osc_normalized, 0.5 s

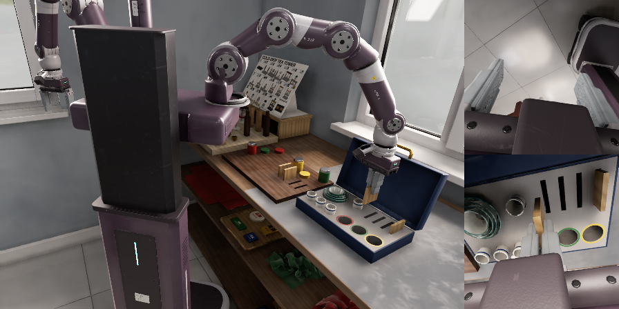R 113 -648 138, 0 1 -100, -73 -68 -1, 7. L 203 516 258, 0 0 -100, 0 -100 0, 94. Base. Camera -825 -400 645, 89 19 -42, 22 -97 3

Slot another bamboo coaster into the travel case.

[-0.242, -0.299, -0.203, 0.000, 0.000, 0.000, 1.00, -0.002, -0.002, 0.001, 0.000, 0.000, 0.000, -1.00, 0.000, 0.000, 0.000]
